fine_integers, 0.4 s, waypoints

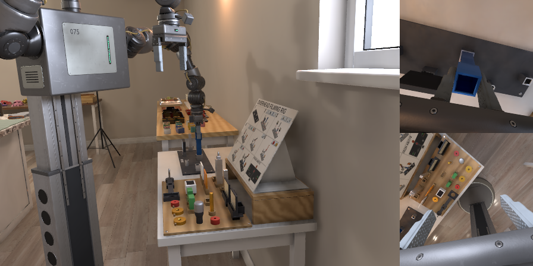R 456 28 508, 0 0 -100, 0 -100 0, 110. L 116 677 133, 0 1 -100, 64 -77 -1, 34. Base. Camera 1091 -810 512, -53 82 -20, 84 54 -4
45602,2824,50832,31408,3,-5,11000,11605,67708,13269,-29494,-10634,1,3424,0,0,0

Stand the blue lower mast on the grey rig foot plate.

45609,2804,50831,31410,2,-10,11000,11604,67725,12155,-29498,-10639,3,36,25,0,4
